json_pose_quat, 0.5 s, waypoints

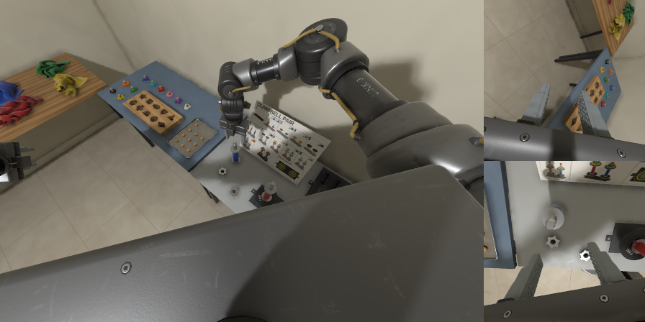R 538 -90 267, 0 -1 -100, -60 -80 0, 64. L 538 610 393, 65 28 -71, 76 -25 60, 40. Base. Head -14 62. Camera 113 -14 860, 46 -11 -88, -24 -97 0
{"right": {"position": [0.538, -0.090, 0.267], "rotation": [0.003, 0.949, -0.315, 0.002], "gripper": 0.064}, "left": {"position": [0.538, 0.610, 0.393], "rotation": [0.112, 0.700, 0.603, 0.365], "gripper": 0.040}, "base": [0.000, 0.000, 0.000], "head": [-0.241, 1.080]}

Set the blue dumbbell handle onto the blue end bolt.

{"right": {"position": [0.560, -0.092, 0.236], "rotation": [0.003, 0.938, -0.348, 0.002], "gripper": 0.044}, "left": {"position": [0.538, 0.609, 0.393]}}
